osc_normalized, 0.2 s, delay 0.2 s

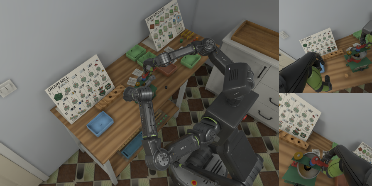R 562 71 233, 2 7 -100, 99 -13 2, 11, tips 14 31 125, 24 56 126, 6 57 125, -10 43 56, -22 42 51. L 445 315 318, 4 -26 -96, -99 -17 1, 23, tips 16 -21 107, 17 -73 107, 7 -43 74, -10 -40 66, -21 -39 60. Base. Camera -39 780 1287, 41 -42 -81, -73 -68 -1

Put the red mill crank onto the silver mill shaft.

[0.003, 0.001, 0.001, 0.003, -0.003, 0.031, 0.99, 0.000, 0.000, 0.000, 0.000, 0.000, 0.000, 0.000, 0.000, 0.000, 0.000, 0.000, 0.000, 0.000, 0.000, 0.000, 0.000, 0.000, 0.000, 0.000, 0.000, 0.000, 0.53, 0.000, 0.000, 0.000, 0.000, 0.000, 0.000, 0.000, 0.000, 0.000, 0.000, 0.000, 0.000, 0.000, 0.000, 0.000, 0.000, 0.000, 0.000]
